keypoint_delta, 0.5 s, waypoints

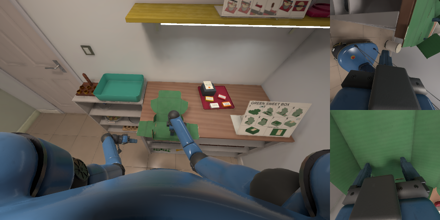R 59 860 378, 0 100 0, 6 0 100, 85. L -246 908 291, 74 66 13, 67 -74 -6, 0. Base. Camera 1735, 0 83 55, 100 0 0

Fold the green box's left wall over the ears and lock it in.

R500508500500501505500500496 L495507501503496501497503501 B500500500
